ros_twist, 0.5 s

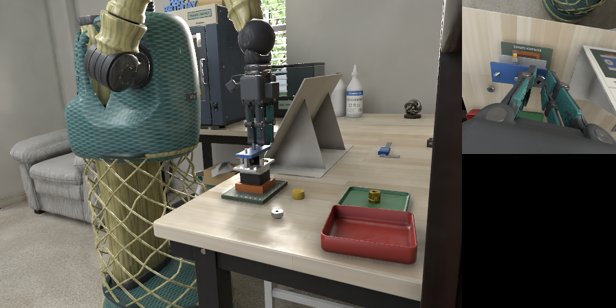R 560 -238 894, 0 0 -100, 20 98 0, 20. Camera 902 -1020 1054, -47 85 -23, 88 47 -6

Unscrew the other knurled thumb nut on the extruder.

twist: {linear: {x: 0.001, y: 0.001, z: 0.000}, angular: {x: 0.00, y: 0.00, z: 1.92}}
gripper: {position: 0.012}
